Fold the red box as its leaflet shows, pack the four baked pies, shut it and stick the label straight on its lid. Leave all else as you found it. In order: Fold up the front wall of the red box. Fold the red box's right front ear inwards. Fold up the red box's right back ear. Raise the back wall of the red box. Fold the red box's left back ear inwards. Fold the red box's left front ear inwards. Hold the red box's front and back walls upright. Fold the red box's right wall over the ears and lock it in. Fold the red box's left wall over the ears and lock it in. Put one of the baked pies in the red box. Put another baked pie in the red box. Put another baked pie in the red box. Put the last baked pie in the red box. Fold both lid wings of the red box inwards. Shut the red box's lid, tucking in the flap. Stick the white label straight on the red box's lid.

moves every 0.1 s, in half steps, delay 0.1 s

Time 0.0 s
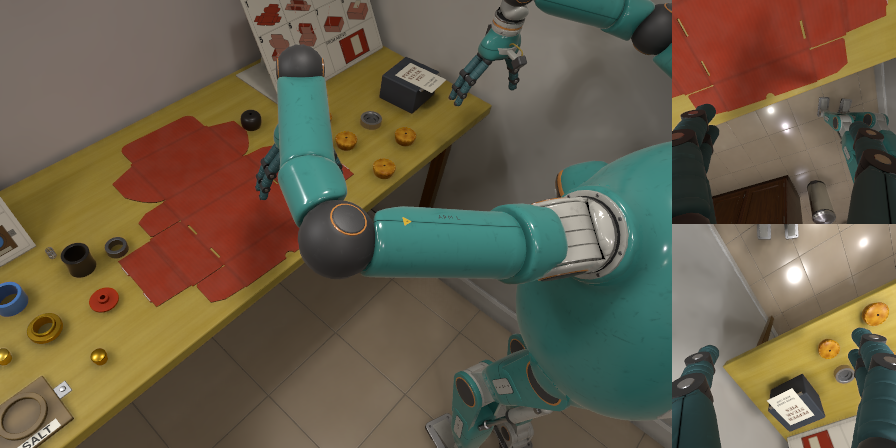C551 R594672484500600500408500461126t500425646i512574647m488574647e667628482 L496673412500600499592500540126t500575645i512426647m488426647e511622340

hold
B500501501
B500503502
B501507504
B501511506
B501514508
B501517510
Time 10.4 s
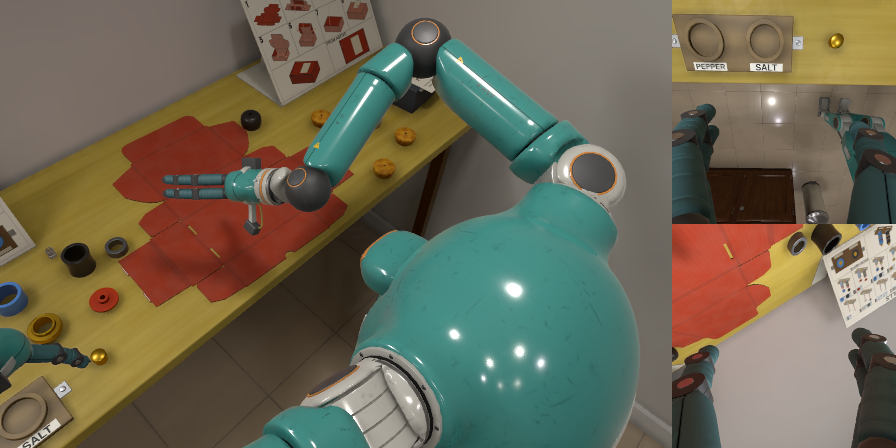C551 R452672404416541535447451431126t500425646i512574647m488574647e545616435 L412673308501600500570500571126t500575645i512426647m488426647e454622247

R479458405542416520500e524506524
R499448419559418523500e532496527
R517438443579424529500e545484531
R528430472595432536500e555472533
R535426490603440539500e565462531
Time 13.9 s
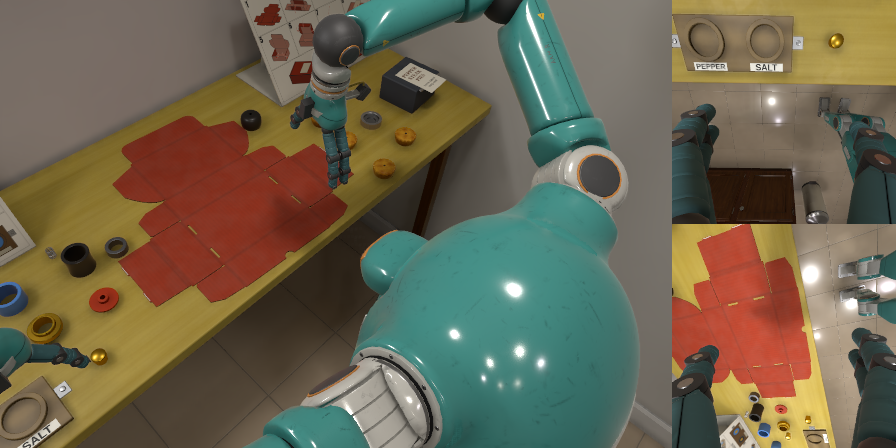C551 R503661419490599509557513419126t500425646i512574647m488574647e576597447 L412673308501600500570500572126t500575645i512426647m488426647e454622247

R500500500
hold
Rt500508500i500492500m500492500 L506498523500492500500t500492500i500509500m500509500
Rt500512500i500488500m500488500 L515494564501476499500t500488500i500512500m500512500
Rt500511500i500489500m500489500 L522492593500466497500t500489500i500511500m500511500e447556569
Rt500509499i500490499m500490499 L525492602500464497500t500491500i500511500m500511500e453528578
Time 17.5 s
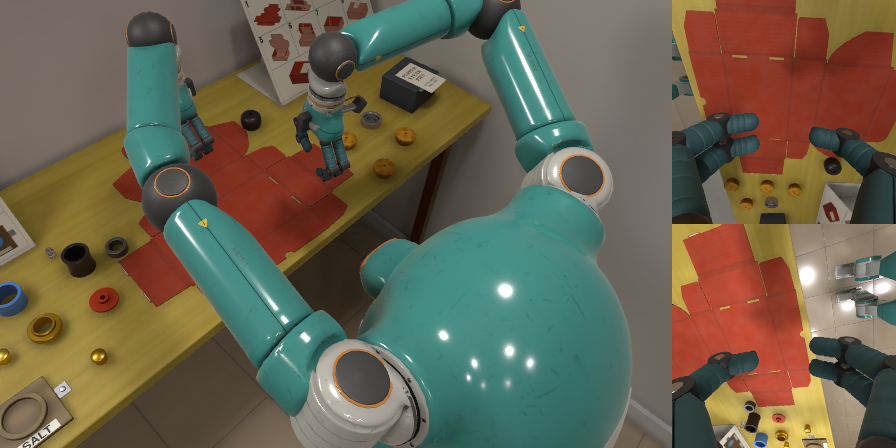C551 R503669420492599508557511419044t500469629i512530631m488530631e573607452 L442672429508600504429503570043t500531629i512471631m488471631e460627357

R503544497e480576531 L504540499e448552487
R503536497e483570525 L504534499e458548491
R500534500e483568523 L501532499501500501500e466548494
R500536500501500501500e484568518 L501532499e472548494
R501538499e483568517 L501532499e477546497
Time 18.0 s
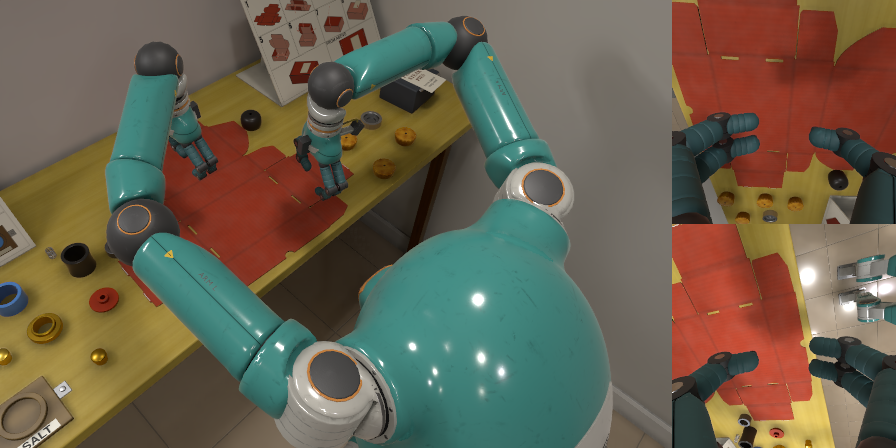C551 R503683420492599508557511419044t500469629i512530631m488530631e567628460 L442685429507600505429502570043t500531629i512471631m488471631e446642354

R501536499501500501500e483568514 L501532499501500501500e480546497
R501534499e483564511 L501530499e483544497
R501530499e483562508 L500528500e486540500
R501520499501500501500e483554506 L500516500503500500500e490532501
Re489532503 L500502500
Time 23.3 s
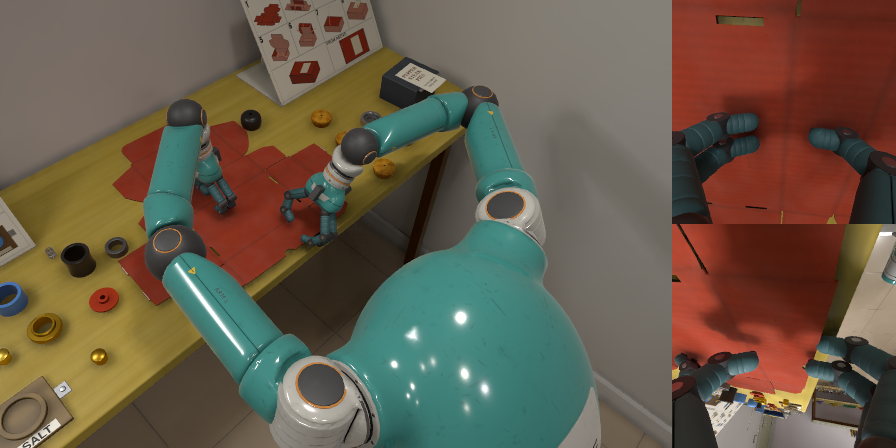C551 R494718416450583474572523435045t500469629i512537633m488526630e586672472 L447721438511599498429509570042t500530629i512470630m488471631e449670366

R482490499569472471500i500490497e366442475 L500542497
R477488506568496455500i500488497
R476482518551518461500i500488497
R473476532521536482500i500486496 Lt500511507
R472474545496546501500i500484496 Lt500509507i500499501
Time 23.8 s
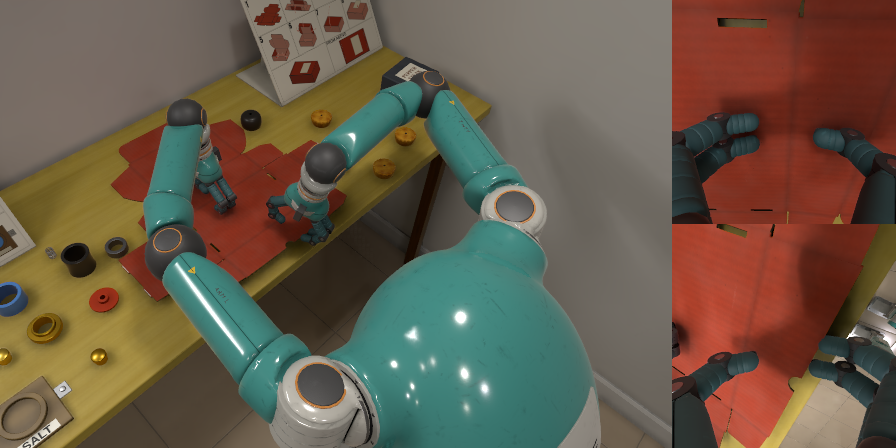C551 R492715416477596516589527464048t500469629i512538632m488530630e554660464 L447721438511599499430509570047t500535629i512471630m488471631e449669366

R467472549482548510500i500483496m500498500 Lt500506507i500498501
R460474554477540511500i500483496 Lt500502507
R447482555479522510500i500481495m500492499 Lt500499507i500497502
R445498555482510504500i500481495m500490499 Lt500496507i500499501
R440520556487504501500i500482497m500491500 Lt500494506
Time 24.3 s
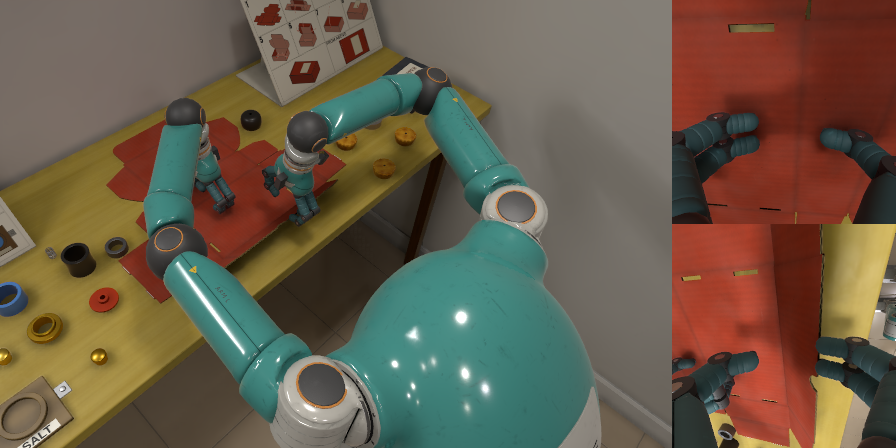C551 R486707426480597510571522433048t500469629i512534629m488535630e557658465 L446721438511599499429508570053t500541629i512470631m488471631e449669366

R449536551492502497500 L507544493494502494500t500492506i500501499
R462526538496502496500i500493500m500501500 L510542490501500501500t500492506
R473526530499500493500i500497501 L513542487507500507500t500492506
R479526524501500493500i500500502 L511540489508502511500t500491505
R483522520503502494500i500503502 L510540490507502510500t500492504i500498502
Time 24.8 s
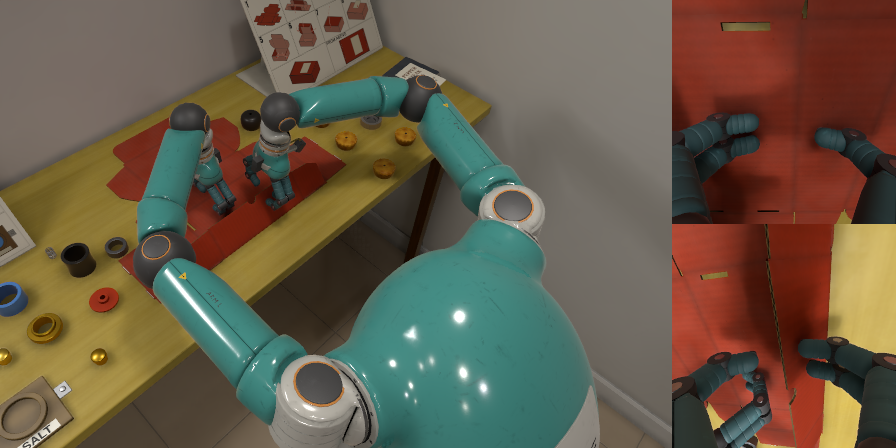C551 R475712437484599502570513430038t500469629i512520627m488528630e553663464 L445721439504600506429499570046t500535630i512472629m488471630e445670361

R490514513i500504503 L509540492501500501500t500492503i500497503m500497501
Ri500505504 Lt500493502i500495505m500496503
Ri500505505 Lt500493501i500493505m500494503
Ri500506506m500501501 Li500493505m500494503
R494512508500498500500i500507506 Lt500494500i500492506
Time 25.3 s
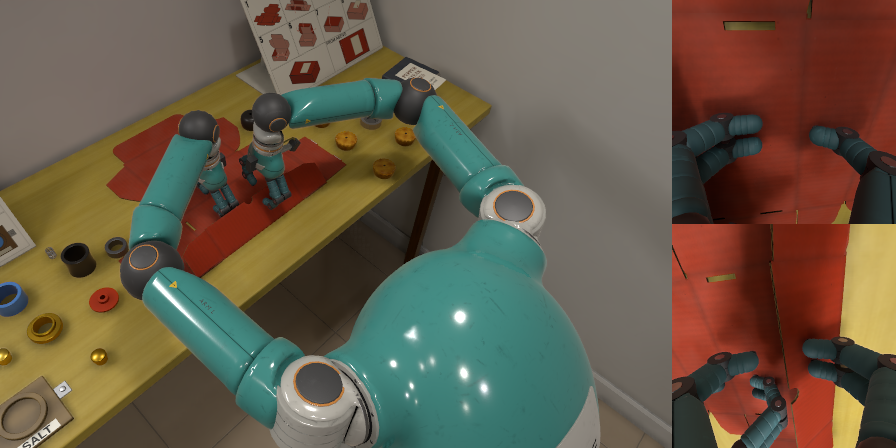C551 R473714438487599504570512430040t500469629i512524627m488529630e551663462 L446721438498599511430491570040t500531632i512474627m488473629e442670358

R490514513500494500500i500508506 Li500491507m500493504
R486518514500492500500i500508506 Lt500497500i500490507m500492504
R483520517500492500500i500507506 Lt500499500i500488508m500491505
R489516514501492501500t500507501i500502504m500500499 Li500486508m500490505
R501510504501496504500i500501502m500499499 Lt500501500i500485509m500489505
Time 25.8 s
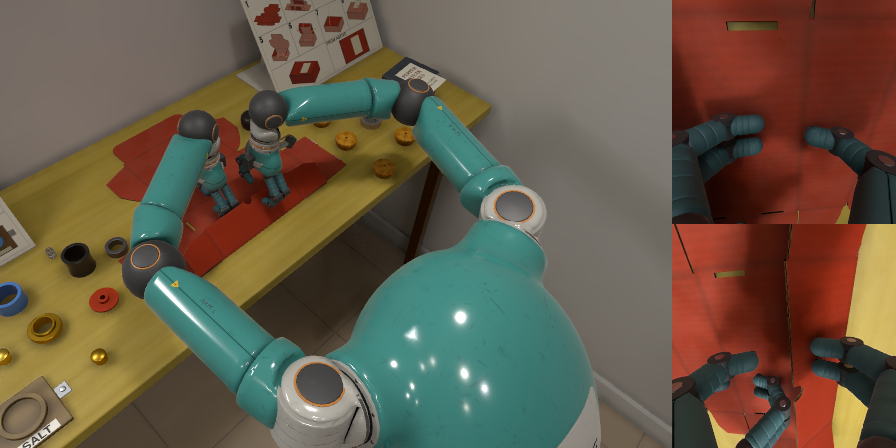C551 R472713440487599503574511433047t500469629i512531629m488534631e549664462 L446721438499599510429492570035t500527631i512476627m488474629e442670358

R511504497t500505500i500499501 Lt500501500i500483509m500488505
R518498493499500504500t500503500 L503538497t500502499i500482509m500487505
R521494487e521490510 Lt500503500i500480510m500486506
R521494485m500500501 Lt500503500i500479510m500486506
R520496483500500500500 Lt500502500i500478510m500485506
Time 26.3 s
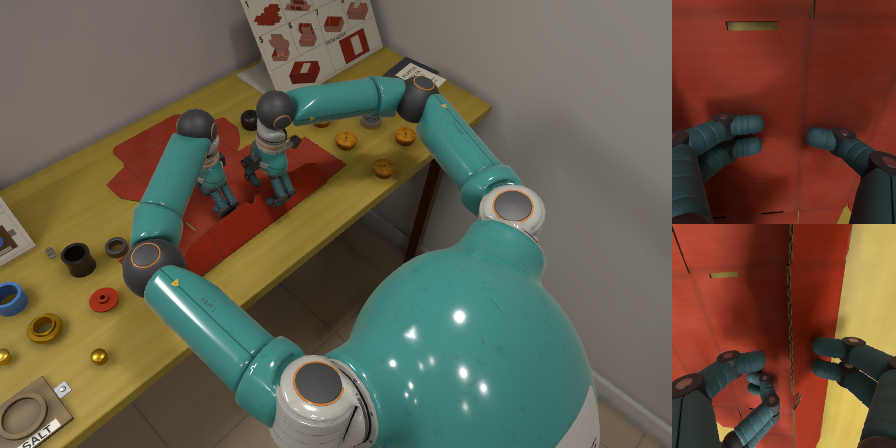C551 R475712438485599503574513435040t500476630i512532630m488533631e553662464 L446721438500600509429494571037t500529630i512475627m488473629e442670359

R520498483500500497500 Li500477510m500485506
R521502482 L504536496m500484506
R521506482500500497500t500497499i500498500m500498499 L504526496i500477509m500484506
R521508482501500496500t500503497i500494499m500493498 L506518494i500476509m500484506
R521508482500500494500t500510494i500488496m500488496 L504512496
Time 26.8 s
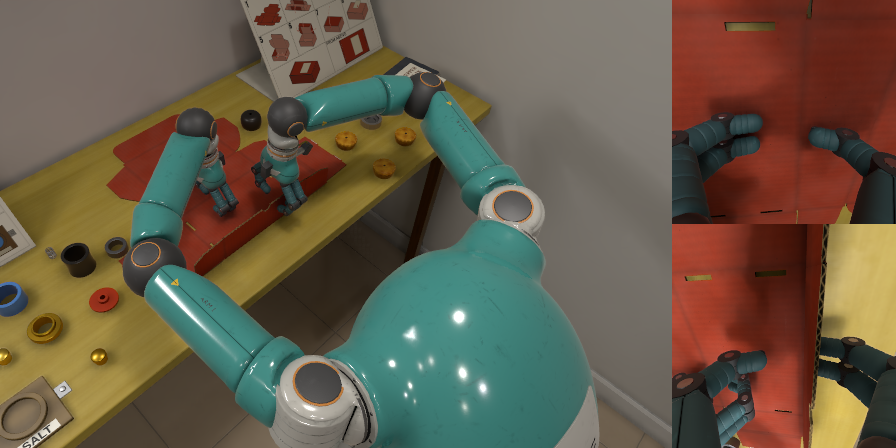C551 R481712432486599503575512434039t500476630i512532630m488533631e556661465 L446721438501600509429494571042t500531630i512473630m488470631e443670359

R517506483t500516492i500484495m500484495 L503502497499496499500i500479506
R509504492t500513494i500487495m500487495 L504490499494488494500m500493502
Rt500510497i500490497m500490496 L504484501494486491500i500487503m500501500
Rt500506500i500492499m500492498 L503488503499490496500i500499500m500510497
Rt500506500i500493499m500493499 Li500514496m500512496
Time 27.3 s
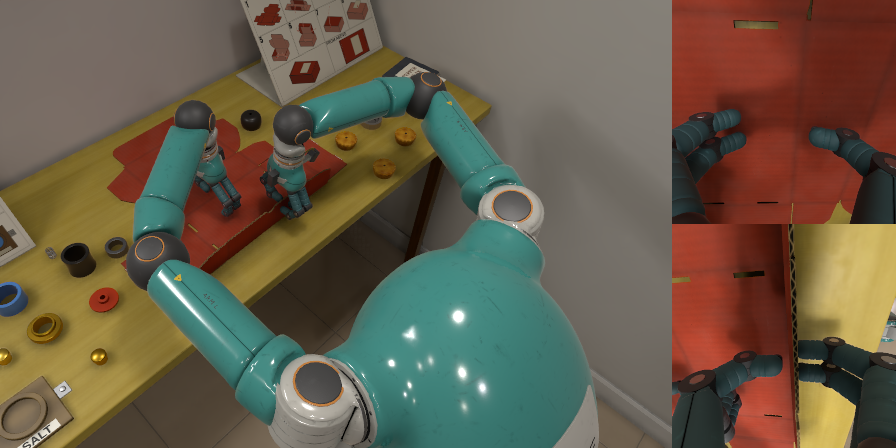C551 R485713429489599503575511435007t500491622i512516625m488516626e556662465 L447718438504600505425500566058t500531630i512452637m488457635e444668361

Rt500507499i500493499m500493499 L500500500500500500500i500517494
Rt500508498i500492499m500492499 Lt500501501i500514495m500505498
Rt500509497i500491498m500491498
Rt500510495i500490496m500489496 Lt500501500
Rt500511494i500489495m500488495
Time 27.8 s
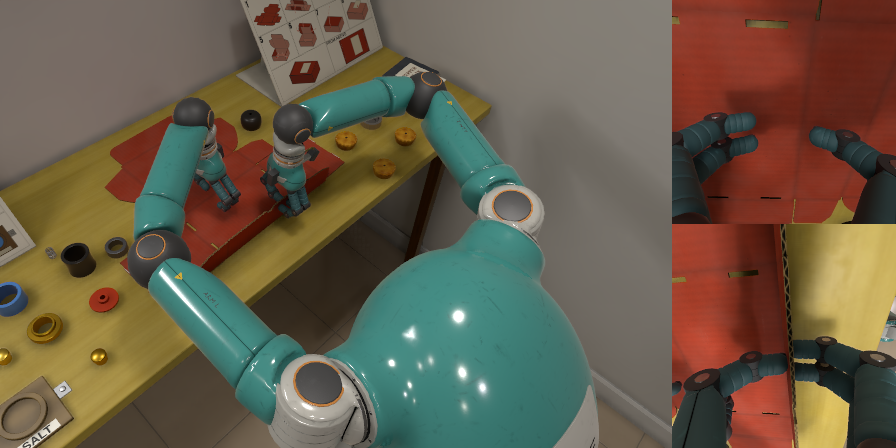C551 R485712429489599503575511435000t500495624i512511627m488512627e556661465 L447717438505600505424500565045t500531631i512469631m488469631e444668361

Ri500488494 Lt500499499
Rm500488494 L499504501
Rt500512493m500487494
hold
hold
R507508487499504499500 L511502486500502500500
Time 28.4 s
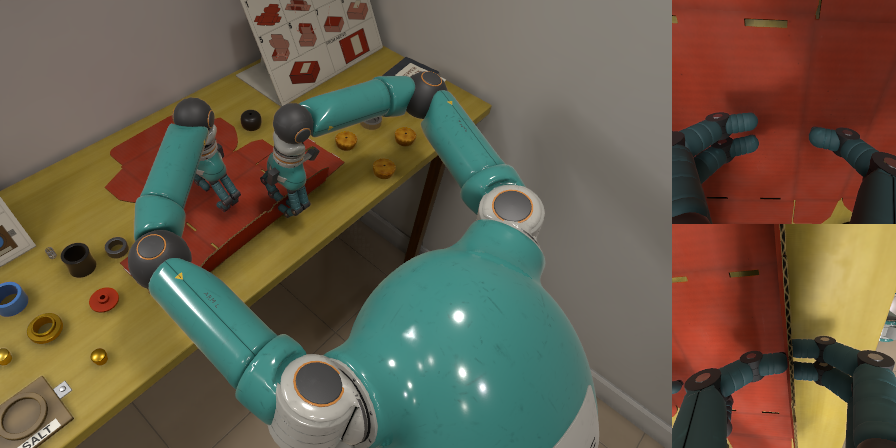C551 R485712429488599503575511435000t500495625i512511628m488511629e556661465 L447717438505600505424500565044t500531630i512469631m488470631e445668361

R516508473499506499500 L524502473
R520508466500506500500 L530500468500504500500
R521506465500506500500 L531498469
R521506465499506499500 L530498470499504499500
R521506465499506499500 L530500470499504499500
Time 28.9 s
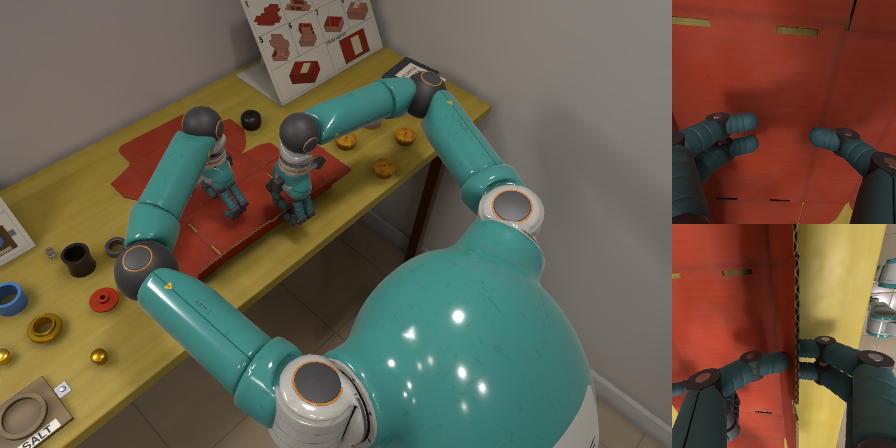C551 R488712423488599504572512432000t500495626i512511629m488511629e556661465 L453717432504600505426500567044t500531630i512469631m488470631e440669356

R521504465499506499500i500487492m500487491 L528502469500504500500
R521504468499506496500 L528500472500504500500
R514504480 L517500483
R506504492499502499500 L506500494499502499500
hold
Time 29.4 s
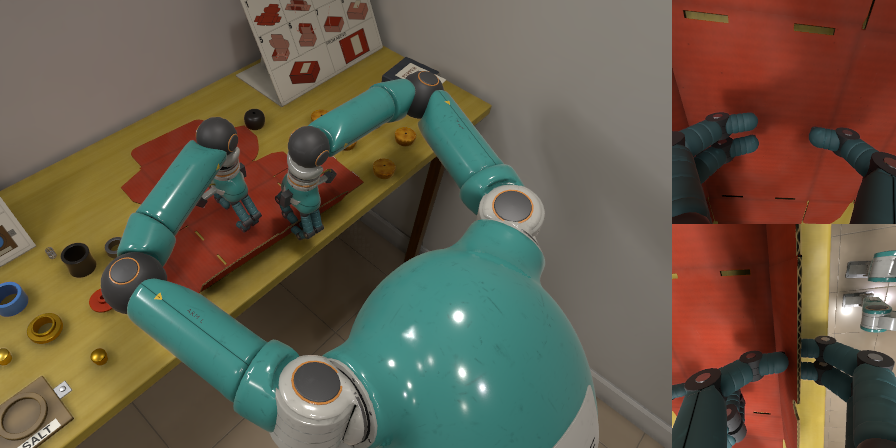C551 R493712416489599505569511428000t500495626i512511629m488512630e554660464 L460717425504600505428500569044t500531630i512469631m488470631e437669351

L500500500
R501504499 L504502499
R506504494499498499500 L523506486
R513504490499496499500 L540512475
R514504489499494499500 L537520475
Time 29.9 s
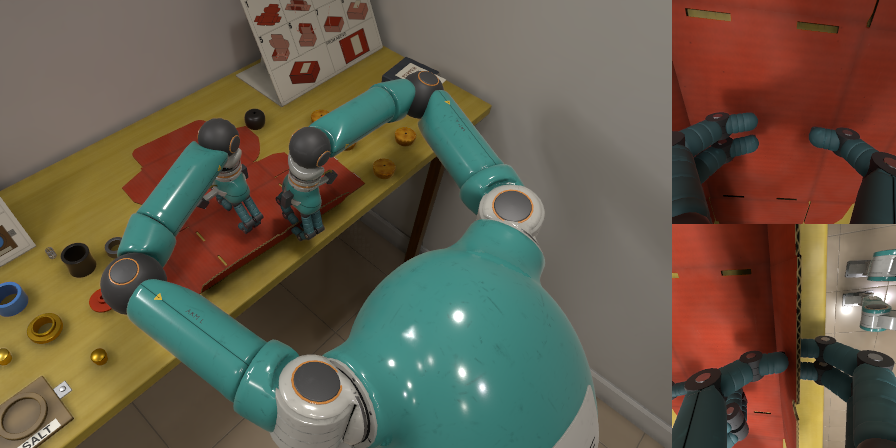C551 R494712415489599504569511429000t500495626i512511629m488511629e554660464 L462717424505600504428500570044t500531630i512469631m488470631e437670351

R513504487499494499500t500509494i500490494m500490493 L527528482
R509504492t500503498i500496498m500496498 L516534490
Rt500499500i500501500m500501500 L507536496
Rt500498500i500502500m500502500 L503536497
R500502500500498500500t500497500i500503500m500504500 Li500497504
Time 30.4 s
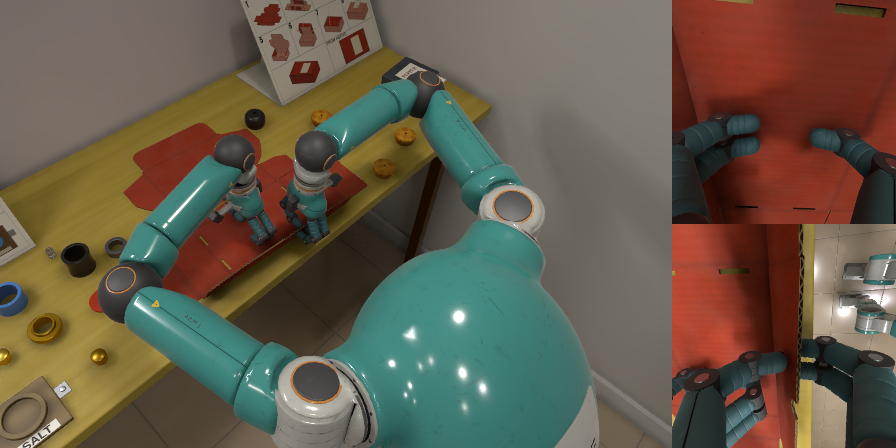C551 R496712413489599504571511431001t500494626i512512630m488512630e555660464 L468721419504600505428499570042t500531628i512472628m488471629e436672349

R499502501t500496501i500504500m500504500 Lt500499502i500496505m500498503
R497498503t500485503i500510500m500510500 Lm500497503
R501478504t500486504i500508501m500508501 Lt500499503i500495506m500497504
R504456507500502500500t500488503 Li500494507m500496504
R511450514497508500500e520468503
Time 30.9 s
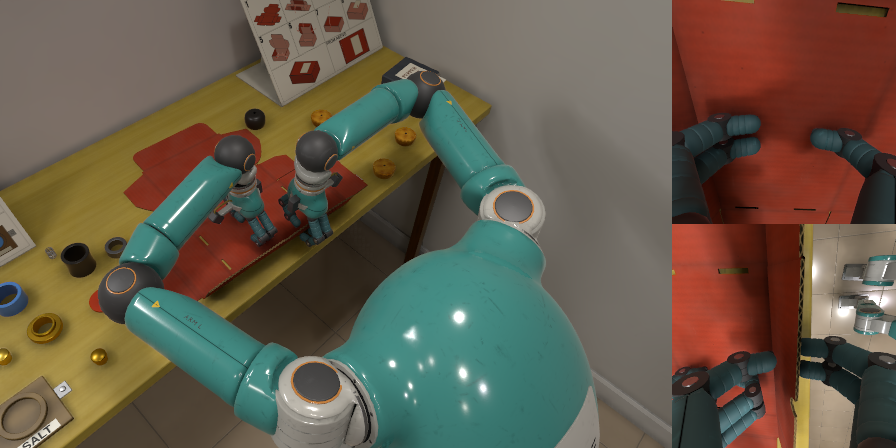C551 R497711413489599504572511431021t500482629i512520630m488520630e555660464 L468722419504600505428499570042t500532628i512472627m488472628e436673349

R521456524496514499500t500498500e532470510 Lt500499503i500493507m500496504
R539470543494526500500i500501500e561482519 Lt500499503i500492507m500495504
R558486555492540500500t500499500e586492524 Lt500499504i500492508
R571498537490552499500 Li500491508m500495504
R576504509492560497500 Li500491508m500495504
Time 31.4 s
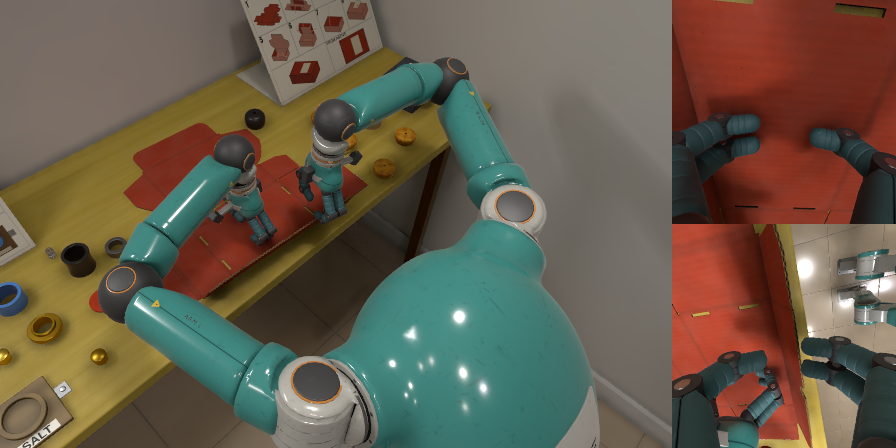C551 R505701421489599502557508418029t500476630i512523630m488522631e568654468 L468721419504600505428500570042t500531629i512472628m488471630e436672349

R575506490493562496500 Li500490508m500494504
R571508489492558494500
R544506493494536494500
Li500489508
R499502501499502499500 Lt500501502
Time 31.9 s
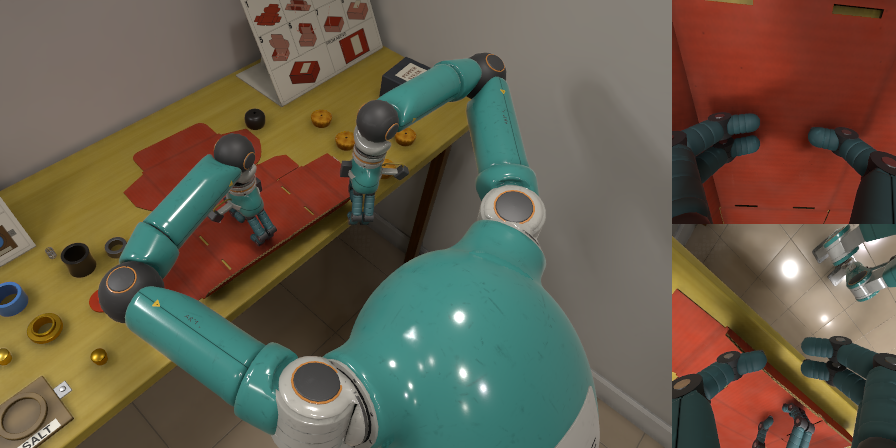C551 R524702420492600500512501401030t500476630i512523630m488522631e584652470 L468721419504600505428500570041t500530630i512472629m488471631e436672349

Li500488508m500494503
Lm500493503
R497506503 Li500487508
R500536500500502500500
R501566499500504500500 Lt500502502i500486508
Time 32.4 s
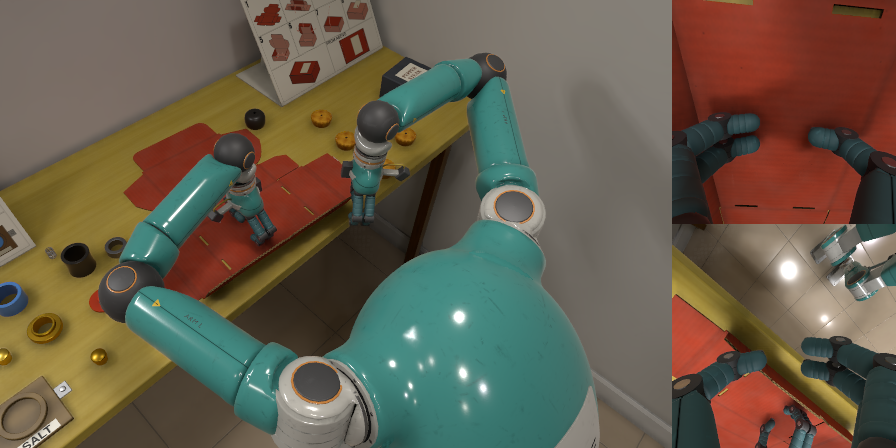C551 R524703420493600500510500400030t500476630i512523630m488522631e584652470 L468721420504600505428500570041t500530630i512472629m488471631e436672349

R490560513500504500500
R472538531
R459518541e493508501 Li500485509m500492503
R452506545 Li500484509
R449500539500494500500
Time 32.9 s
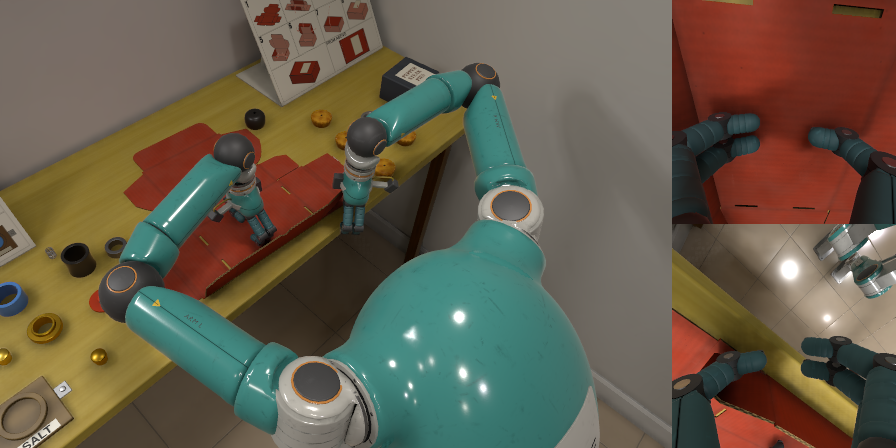C551 R520714424493600500507500400030t500476630i512523630m488522631e583658471 L468721419505600505428500570041t500530630i512472630m488471631e436672349

R448500529501486501500t500500499
R448500515504464501500 Lt500503501i500483508
R450500501506440500500
R458498489506428500500
R465498479506424500500 Li500482508
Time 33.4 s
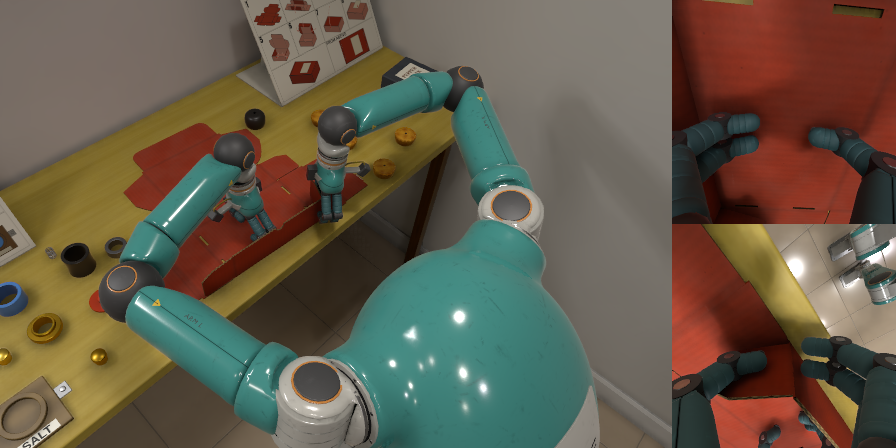C551 R506714430493600500533502406029t500476629i512523630m488522631e574661470 L468721419505600504428500570042t500530630i512472630m488470631e436672349

R473498470506422500500e463498491
R483500469506422500500t500500501
R492500475507422501500 Li500481508
R499502482507422499500 Lt500503502
R500502489507422499500
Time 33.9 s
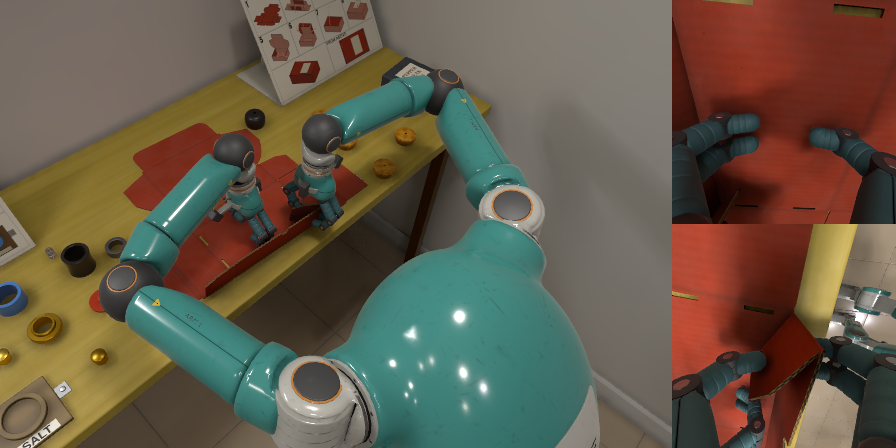C551 R501714423492600500587507452031t500475630i512523631m488523631e565661468 L468721419505600504428501570042t500531629i512472629m488470631e436672349

R501502493506428500500i500499500
R500500497503454500500t500501500 Lt500504502i500480508
R499500501500488500500
R497502506497526500500i500498500
R497502508494554500500t500501499e503494500 Li500479508
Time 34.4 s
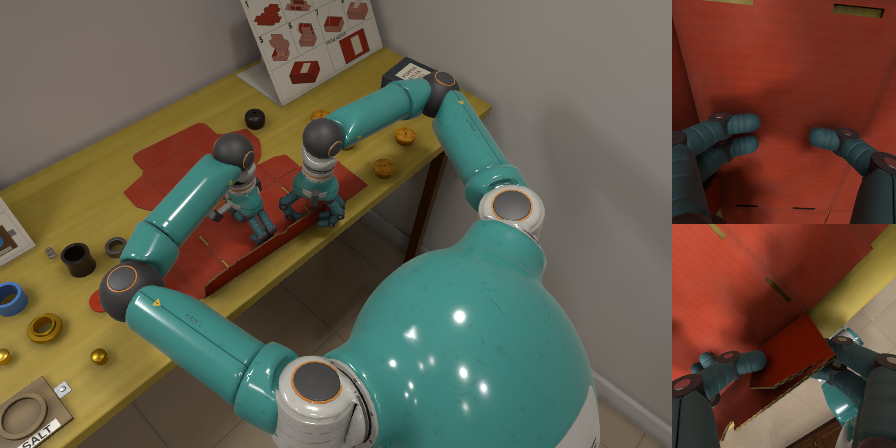C551 R501714421492600501600508499031t500476630i512524631m488523631e563663468 L468721419505600504428501570043t500531629i512472630m488470631e436672349

R497502511494566500500i500498499e507488501
R499500513494568500500
R499500518494568500500
R499500521494562500500 Li500479508
R499500516497538500500
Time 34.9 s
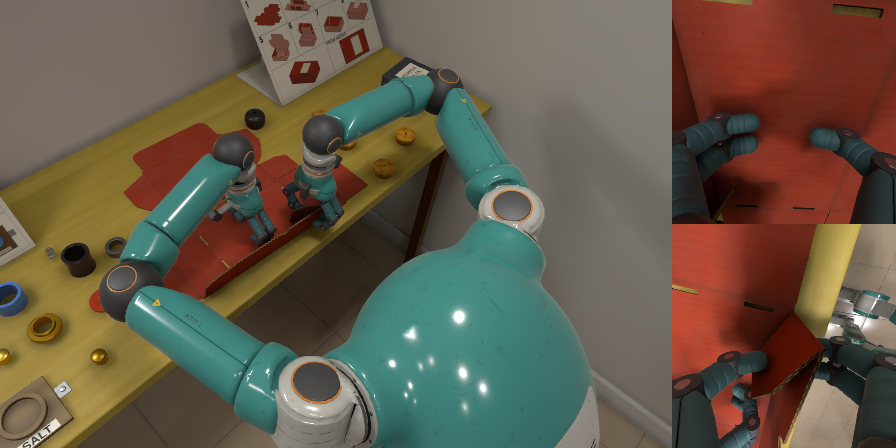C551 R501714423492600500582506444029t500476629i512523630m488523631e565661468 L468721420505600504428501570043t500531630i512471630m488469631e436672349

Ri500498500 Li500478507
R500502503500502500500
Lm500494502
hold
Li500478507
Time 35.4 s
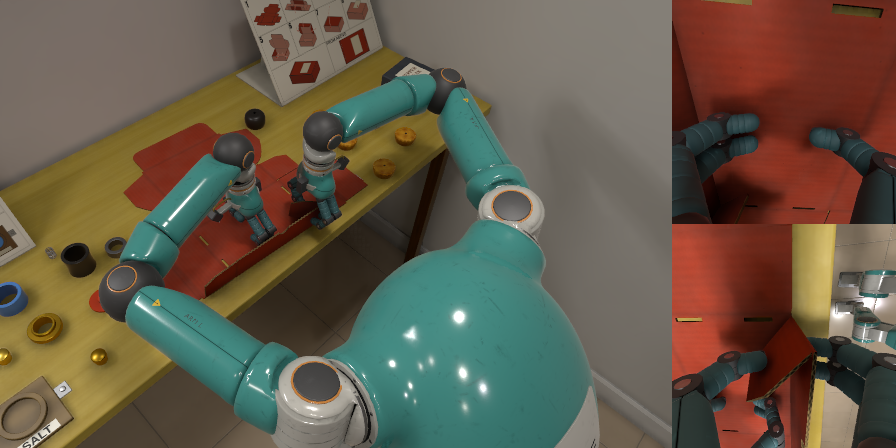C551 R501714425492600501571506430029t500476629i512523631m488523631e566661468 L468721420505600504428501570043t500531629i512471629m488469631e436672349

Rt500499500 Lm500495503
hold
hold
hold
R510498521499502499500i500499499
R524494541499506499500 Lm500496503
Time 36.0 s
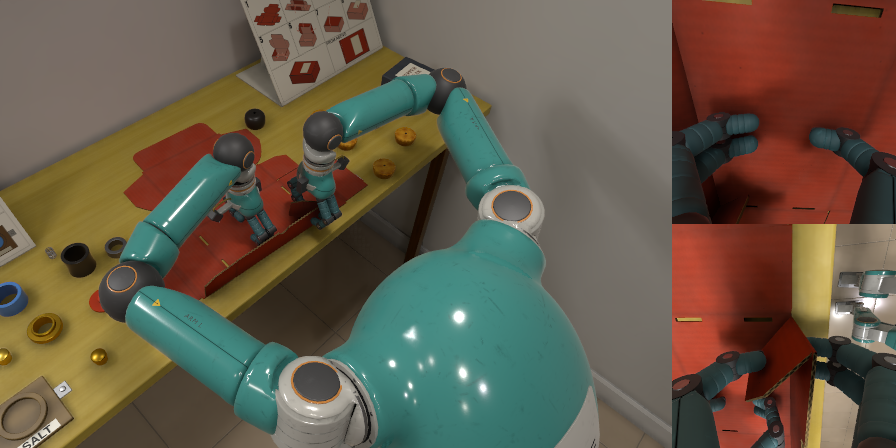C551 R501714425492600501572506430030t500475629i512523631m488523631e566661468 L468721420505600504428500570043t500531629i512471629m488469630e436672349

R534490548t500501500 L504538496500500500500
R534484548500506500500
R522478554497520500500i500501500m500499499 Li500477508
R510474561497538500500t500504500i500497500
R493472564494554500500t500503499i500498500m500497499
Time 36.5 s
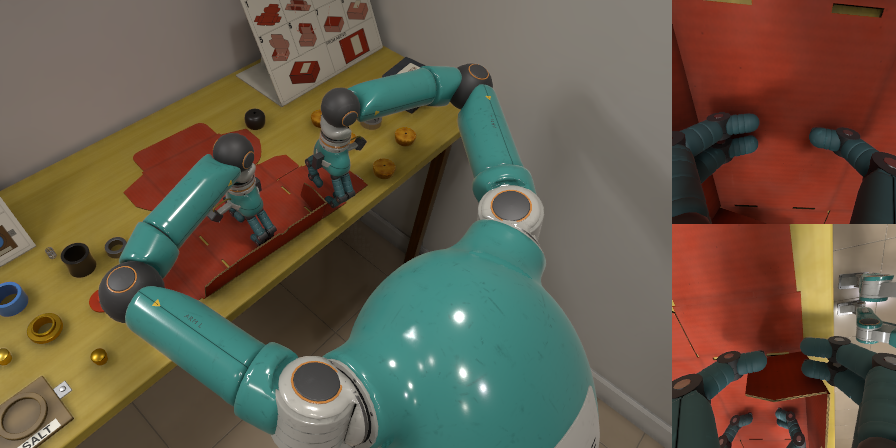C551 R509709439493600500562505421029t500476629i512522630m488523631e579659471 L468721420505600505428500570043t500531629i512471629m488469630e436672349

R479474564493564499500t500502500i500498501m500497500
R466484565489566497500t500503499i500498500m500496499e482492499
R454494568484566496500t500508496i500493497m500493497e470496498 Lm500497503
R447502569480564494500t500500499i500499500m500499500
R443512570477562494500t500503499i500496499m500496499
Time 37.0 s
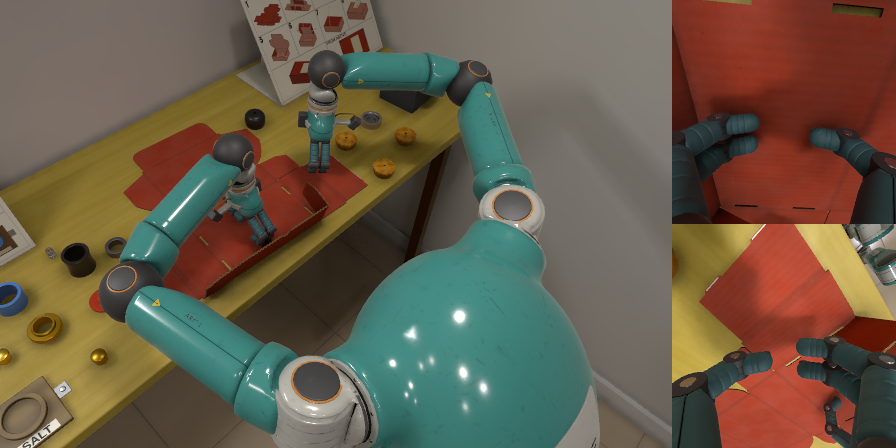C551 R501704456494600494506494400017t500483627i512517629m488518629e578657470 L468721420505600504428500570043t500531629i512471629m488469630e436672349

R443518570479562496500t500496503i500503502m500502502
R447528569483560497500 Li500477507
R460544559489554500500
R474556545496542501500
R487540527500524500500
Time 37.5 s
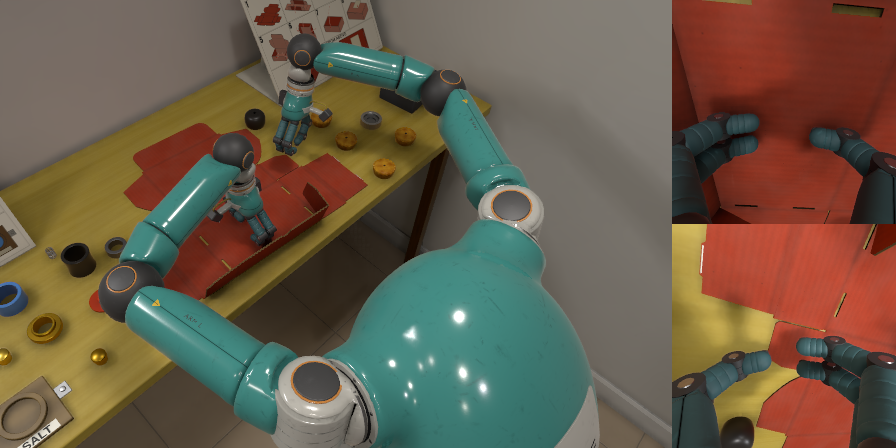C551 R488712473491598481454479414022t500480629i512519631m488519630e566662468 L468721420505600504428501570043t500531629i512471629m488469630e436672349

R493514510
R497502503
hold
R499504501 Lm500498503
R497516500
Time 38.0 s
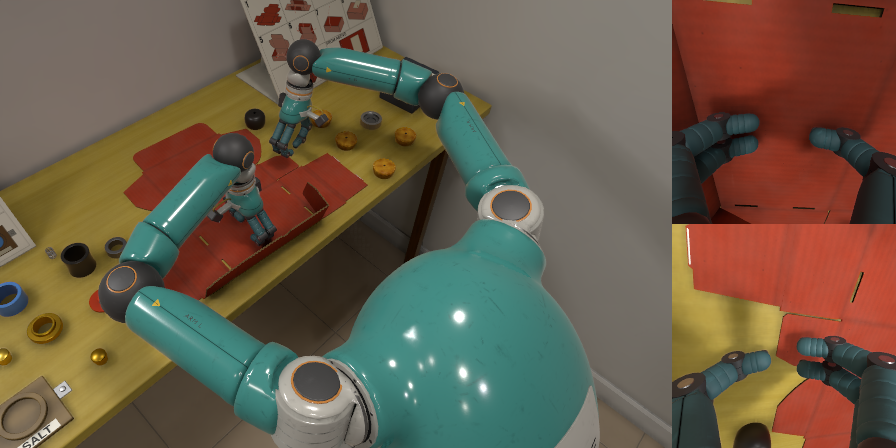C551 R487715475489598482448479417022t500480629i512519631m488519630e566664468 L468721420505600505428500570043t500531629i512471629m488469630e436672349

R499530499 Lm500498504
R499536499
R496534499
R492524494
R489512491 Li500477507
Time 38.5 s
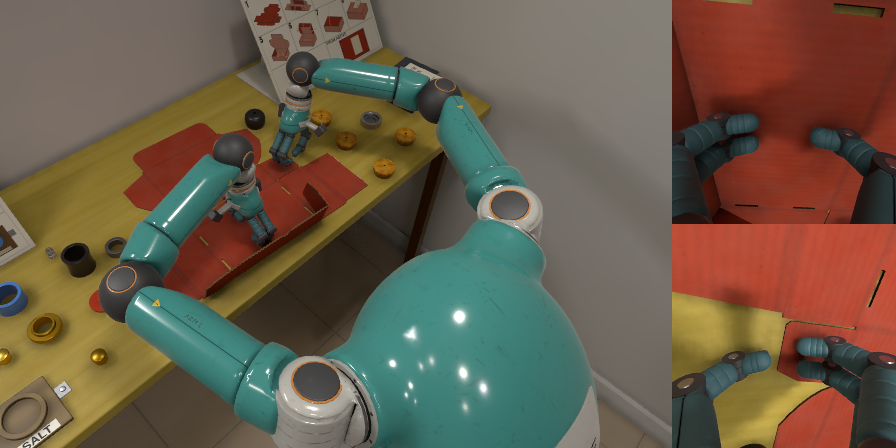C551 R486722474489598483448480417022t500480629i512519631m488519630e566667469 L468721419505600504428501570044t500532629i512471629m488470631e436672349

R486512489
R484512487 Lm500497503
hold
Rt500500502 Lt500502502
hold
Rt500501503
R493510496t500502503 Li500478507
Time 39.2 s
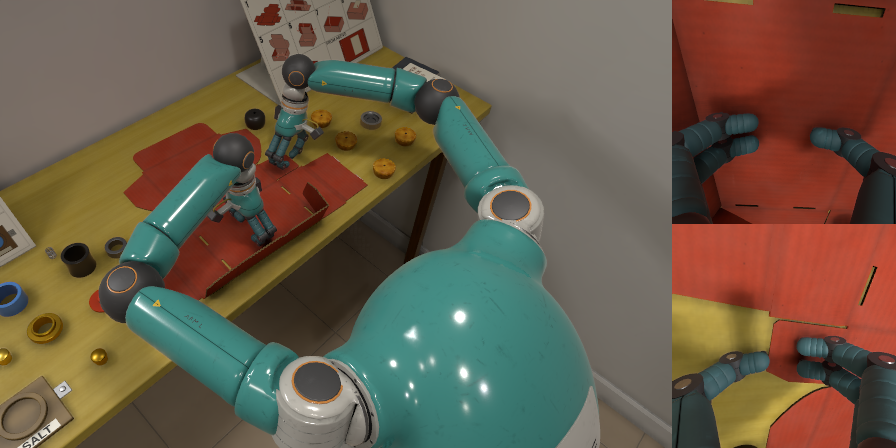C551 R485722472489598484448480417023t500478628i512519631m488519630e564667468 L468721419505600505428500570044t500532629i512470629m488470631e436672349

R493502496 Lt500501503
R493492496
R492482494t500503501
R492472494 Li500479508
R487466490t500506498 Li500480508
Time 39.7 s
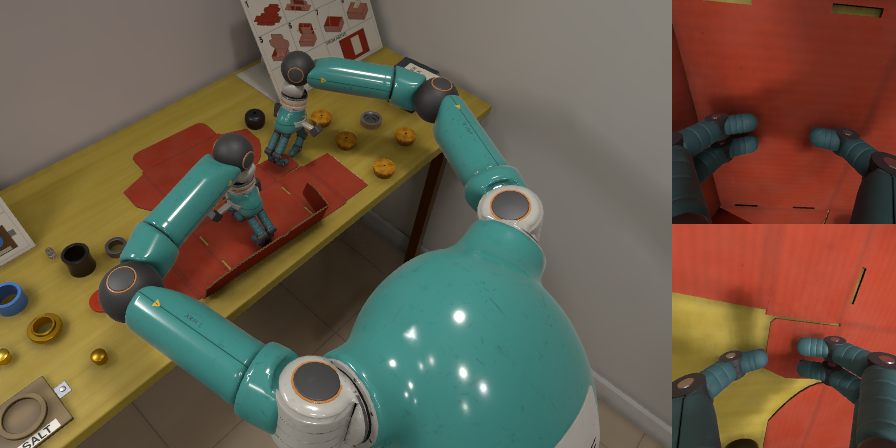C551 R484719472490598483448480417025t500476633i512519631m488519630e564666468 L468721420505600505428500570044t500531630i512469629m488469631e436672349

R484466487t500507497
R477464480499500501500t500507496 Lt500502502
R470468476499504501500t500508496 Li500481508
R461480469499516501500t500508496
R455496466497526500500t500507497
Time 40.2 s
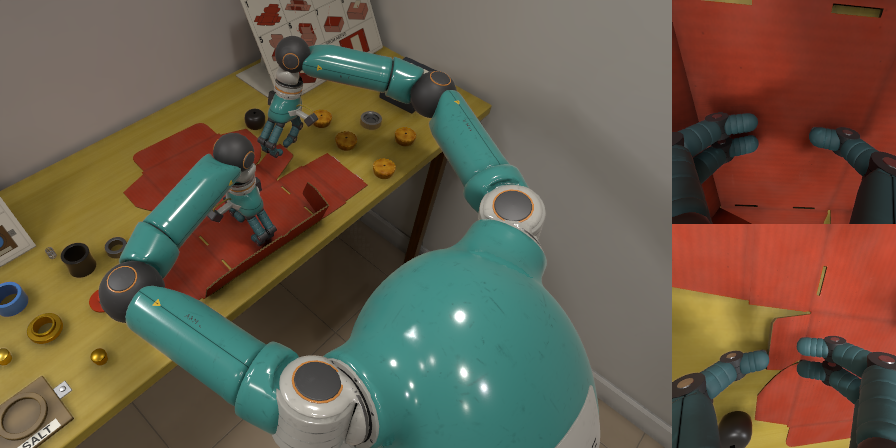C551 R481709469488598484445480419023t500479629i512519631m488519630e561662467 L468721420505600505428500570044t500531630i512470629m488470631e436672349

R446508460497522500500t500505500
R444516457497516500500t500501504 Li500481508
R444526457499510499500t500495508 Lm500498502
R448530459t500494507
R455530463t500494504 Lt500501502m500498502
